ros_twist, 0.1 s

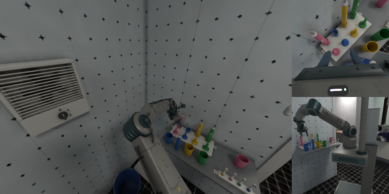R 636 -9 174, 16 -47 -87, -95 -32 -1, 62. Base. Camera 13 164 735, 86 13 -48, 15 -99 0

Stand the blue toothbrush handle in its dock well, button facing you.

twist: {linear: {x: -0.170, y: 0.074, z: 0.004}, angular: {x: 0.00, y: 0.01, z: -1.52}}
gripper: {position: 0.062}
cmd_vel: {linear: {x: 0.000, y: 0.000}, angular: {z: 0.00}}
